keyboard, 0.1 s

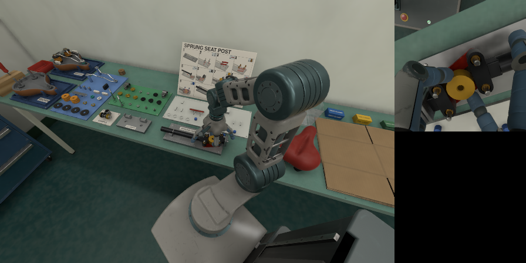R 77 636 447, 0 100 0, -10 0 100, 35, tips 0 -26 157, 98 0 156, 0 27 157, -98 0 156. Camera 1463, 0 79 61, 100 0 0

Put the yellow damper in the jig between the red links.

> x15 thumb 0 -2 2 middle 0 3 1
